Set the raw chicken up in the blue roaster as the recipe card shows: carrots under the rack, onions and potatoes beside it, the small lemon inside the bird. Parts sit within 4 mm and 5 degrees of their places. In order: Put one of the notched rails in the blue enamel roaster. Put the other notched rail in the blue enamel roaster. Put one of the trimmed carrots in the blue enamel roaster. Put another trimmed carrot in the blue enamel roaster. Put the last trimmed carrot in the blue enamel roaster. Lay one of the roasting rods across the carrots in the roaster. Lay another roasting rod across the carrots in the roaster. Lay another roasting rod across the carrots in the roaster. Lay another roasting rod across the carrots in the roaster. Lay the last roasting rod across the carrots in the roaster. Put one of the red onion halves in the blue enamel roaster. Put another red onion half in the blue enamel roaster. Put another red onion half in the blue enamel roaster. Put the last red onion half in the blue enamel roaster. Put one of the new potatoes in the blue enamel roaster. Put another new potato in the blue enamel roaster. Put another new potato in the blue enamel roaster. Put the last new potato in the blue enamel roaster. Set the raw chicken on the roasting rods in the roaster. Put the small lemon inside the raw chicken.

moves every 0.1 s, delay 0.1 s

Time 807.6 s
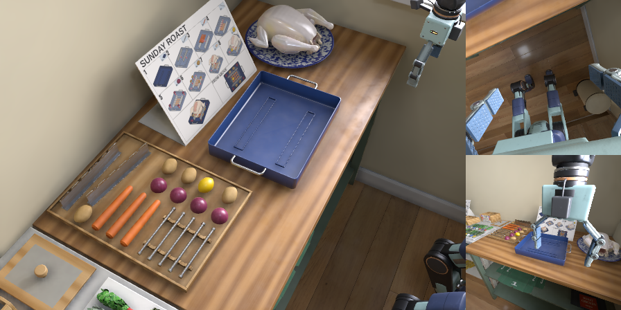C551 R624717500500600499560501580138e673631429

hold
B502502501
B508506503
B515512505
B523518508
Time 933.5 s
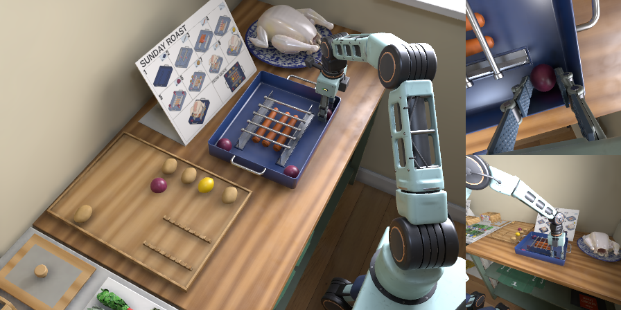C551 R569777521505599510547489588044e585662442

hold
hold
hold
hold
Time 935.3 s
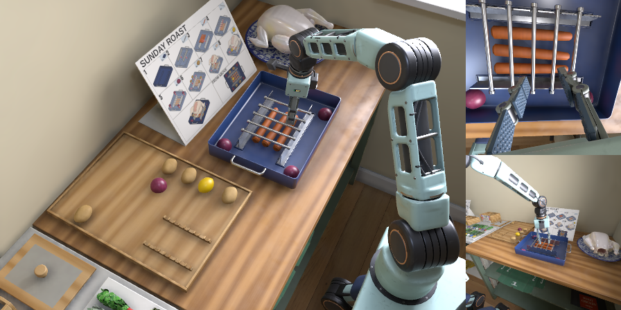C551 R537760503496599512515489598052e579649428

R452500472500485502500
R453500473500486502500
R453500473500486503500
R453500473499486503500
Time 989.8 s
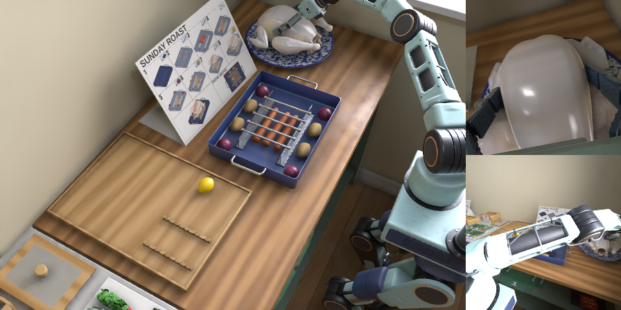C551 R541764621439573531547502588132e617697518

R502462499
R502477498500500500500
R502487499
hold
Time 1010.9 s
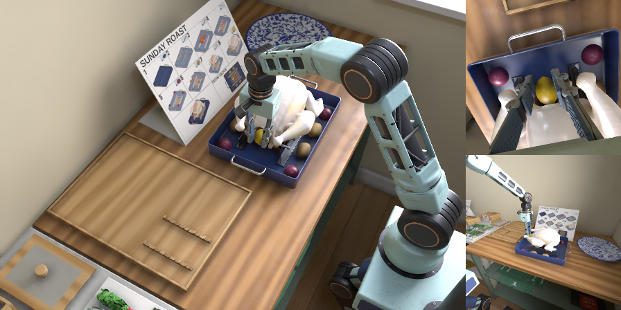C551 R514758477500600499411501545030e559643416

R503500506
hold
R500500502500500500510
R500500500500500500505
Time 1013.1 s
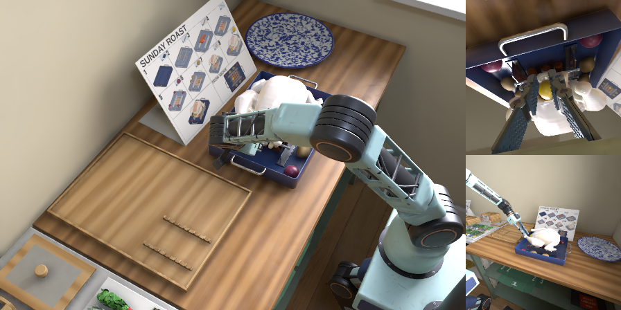C551 R510759470530577556411501546020e542649386

R500502500516500492500
R501502501516500492500
R500503501516500492500
R500503501516500492500
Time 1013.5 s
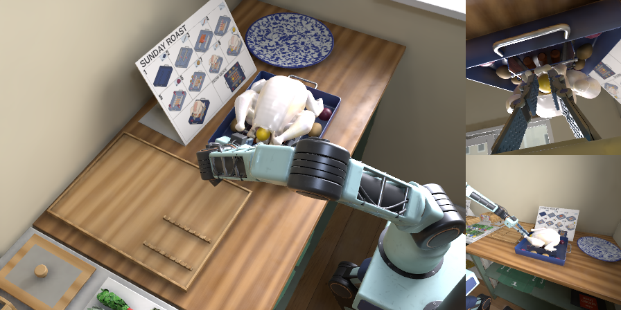C551 R510760470539555574411501547020e529664370

R500502500516500492497
R500502500515499492500
R500502501514499492500
R501502500511500494500
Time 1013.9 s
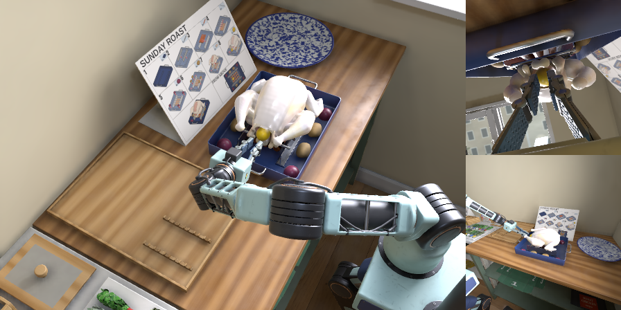C551 R510760470544532584411501546017e522680361

R500501500507500497500
R500500500503500499500
hold
hold
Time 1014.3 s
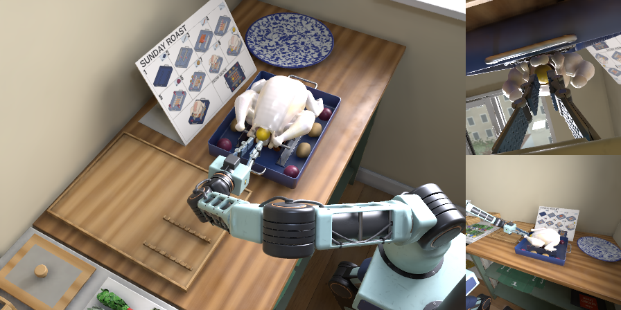C551 R510761470545525586411500546017e520685359

R500501500500500500500
R501501501
R503501504
R506500508
R507500510
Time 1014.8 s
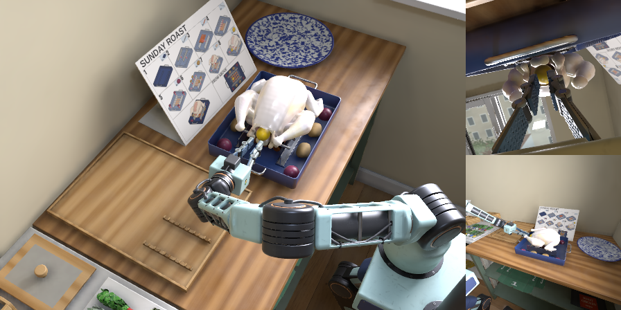C551 R511761471545525586411500546017e520685359

R506500510
R504501509
R504501508
R504500508
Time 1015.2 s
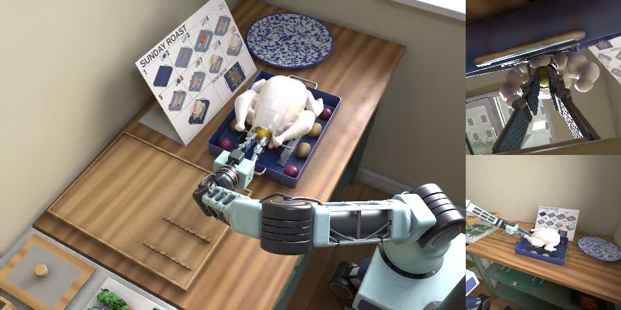C551 R513761475545525586411500546017e519685361

R504500508
R505500508
R505500509500500500497
R504500508
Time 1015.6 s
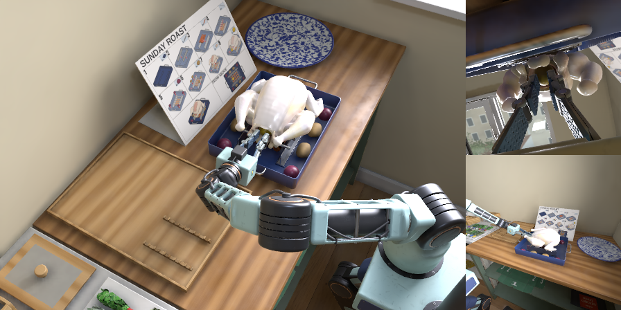C551 R516761479545525586411500546017e519686363

R503501507500500500495
R503501507
R503501507
R503501506
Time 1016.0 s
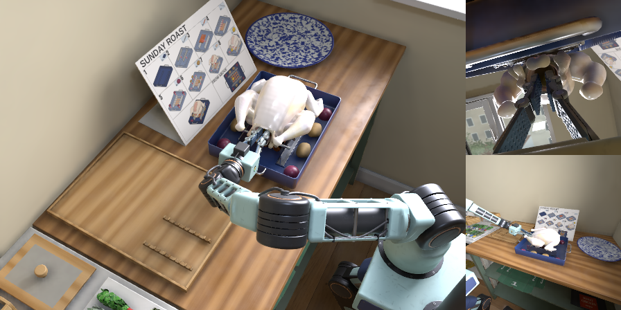C551 R517762482545525586411500546010e518686365

R503502505
R503502505
R503502505
hold
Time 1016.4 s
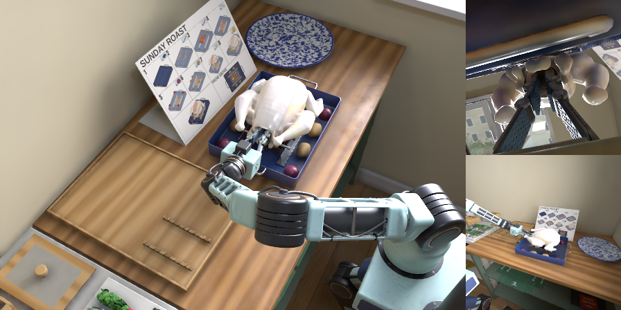C551 R518762484545525586411500546010e517687366

R500501501
R499501498
R498501495
R497501494
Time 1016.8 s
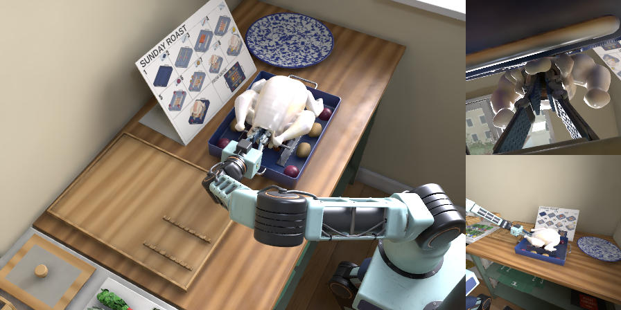C551 R518763484545525586411500546010e517687366

R498501496
Re500503496
hold
R501500502
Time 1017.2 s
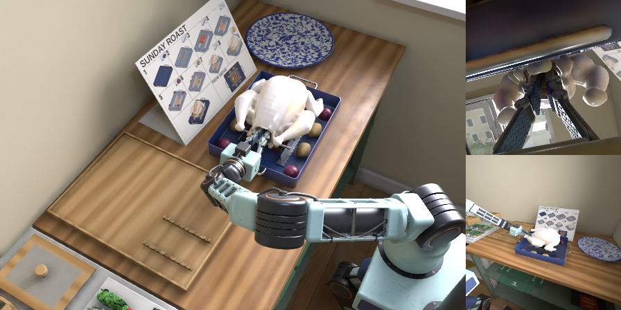C551 R518763483545525586411500546010e517688364

R502500505
R503500506
R502500505
R502500504
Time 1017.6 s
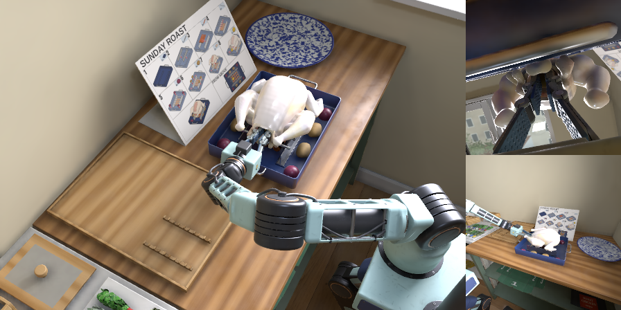C551 R518763484545525586411500546010e517688365

hold
hold
hold
hold
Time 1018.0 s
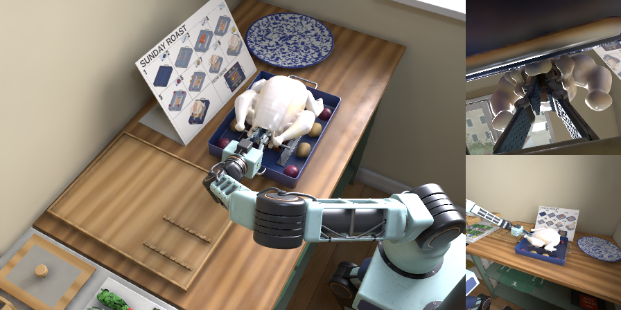C551 R519763485545525586411500546010e517688366

R499500498
R497499494
R495498490
R492497484
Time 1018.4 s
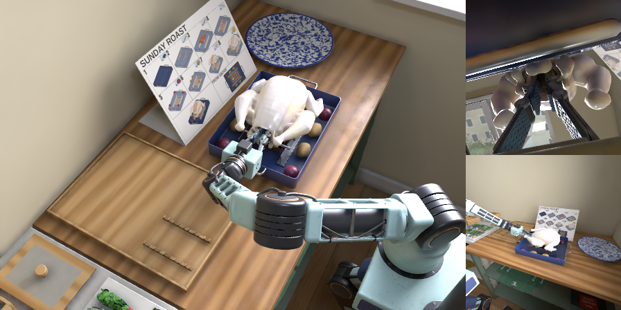C551 R518763484545525586411500546010e517688365

R488496477501500500507
R484497471502500499500
R482498466503500498536
R482499464507500496500
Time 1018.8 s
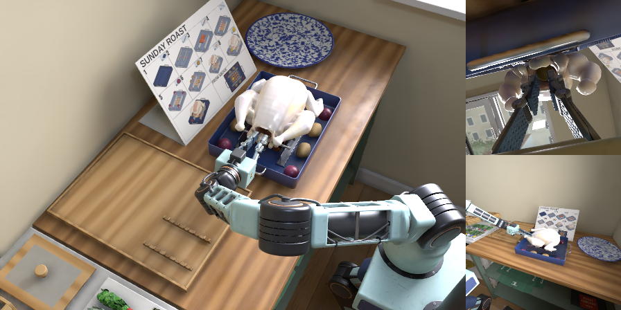C551 R513762475545523586411500546017e519687360

R482499465510500495537
R485500472509501495500
R492500483506501497500
R497500493503500498500
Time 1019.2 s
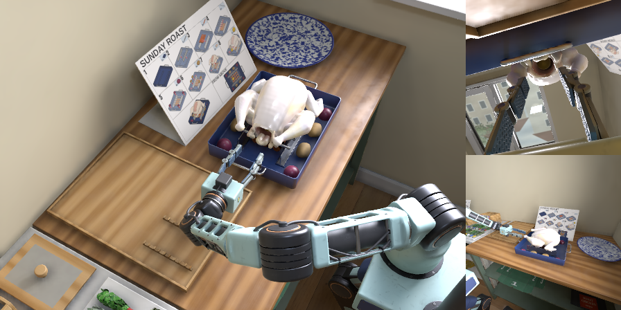C551 R505761459546509588411500546060e519696352

hold
hold
hold
hold
R505500510496500503475
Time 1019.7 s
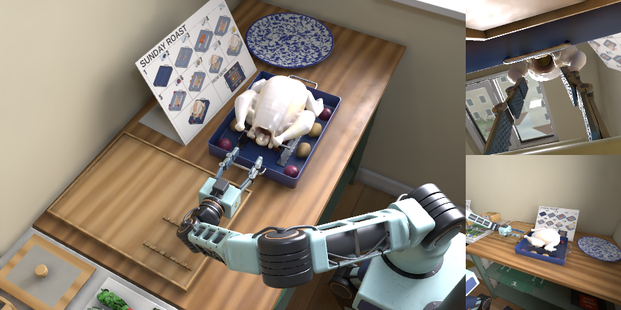C551 R505761458546507588411501546060e519697351

R511501522492500505460e501481511
R516501532490500505460e500477518
R518501536490500505460e499479522
R518502535e498487520
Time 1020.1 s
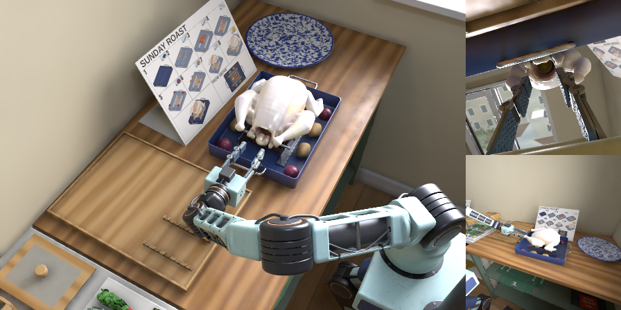C551 R510762469546520587411500546031e519688358

R516502530498500501500e496498515
R511502523
R509502518
R507502513
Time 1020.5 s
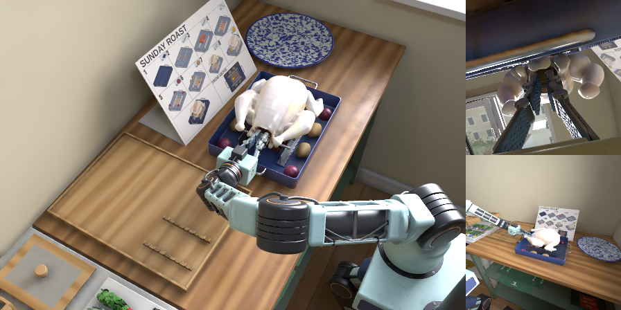C551 R516762480545524586412500547011e518688363

R506502510
R504502507
R502501505
hold
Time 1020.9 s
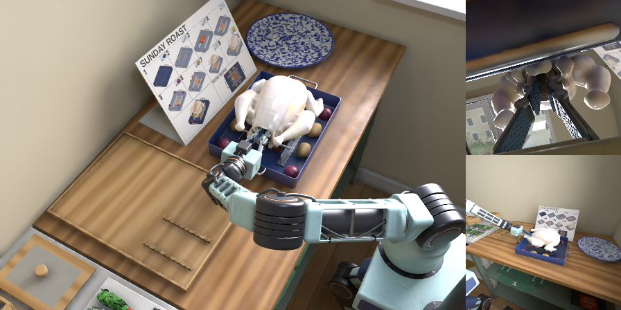C551 R519763485545524586412500547011e517689366

R500500501
R501500501
hold
R500500501
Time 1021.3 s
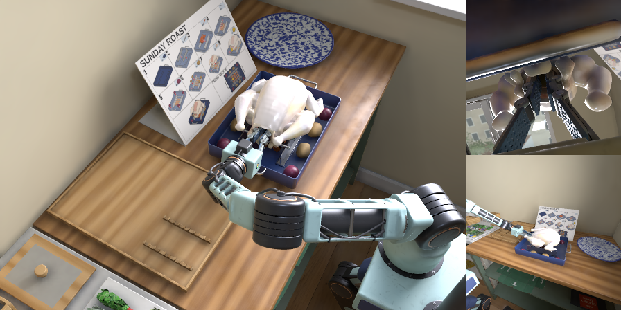C551 R519763486545524586412500547011e517689366

R500500501
hold
hold
hold
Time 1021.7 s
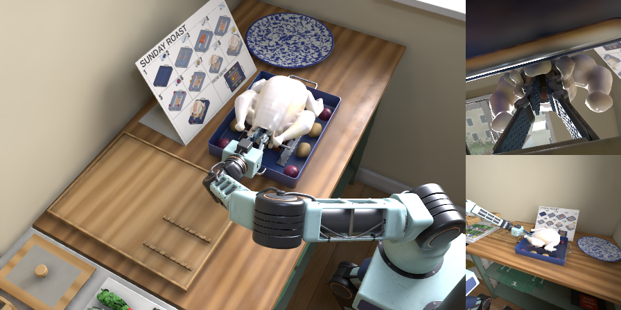C551 R519763486545524586412500547011e517689366

R499500499
R499500498
R498500497
R498500495
R494498488
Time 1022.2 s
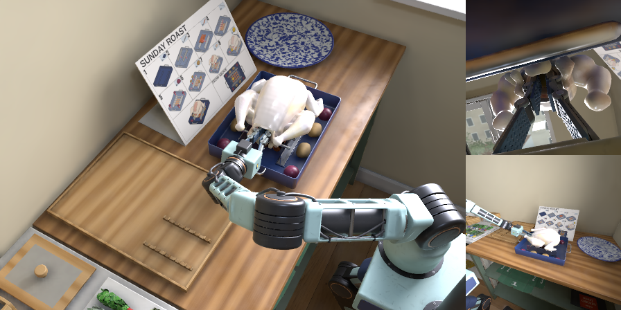C551 R518763485545524586411500547011e517689366

R490496480500500500503
R485496471
R482497465502500499534
R479498461507500497500
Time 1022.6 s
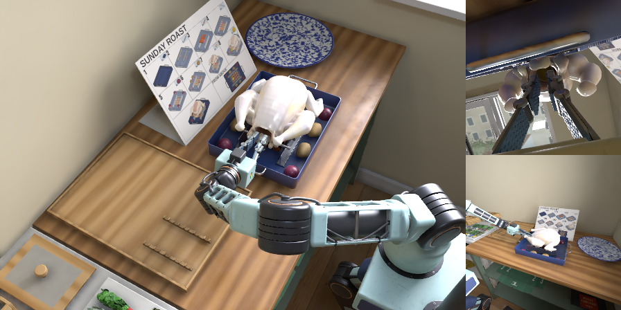C551 R513762475545524586411500546016e519687362

R479499461511501495540
R484501469510501494500
R490500481507500496500e499523487
R495500491504500498500
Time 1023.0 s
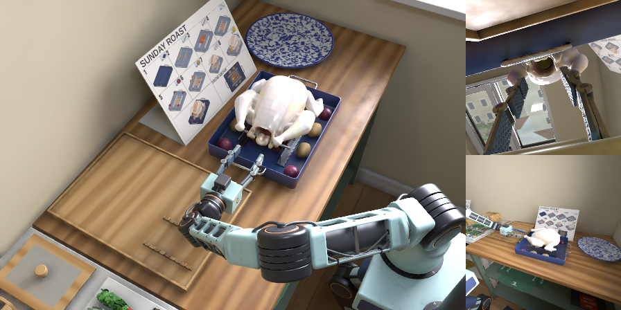C551 R505762459546508588411500547060e519697352

hold
hold
hold
R499491498497500502508
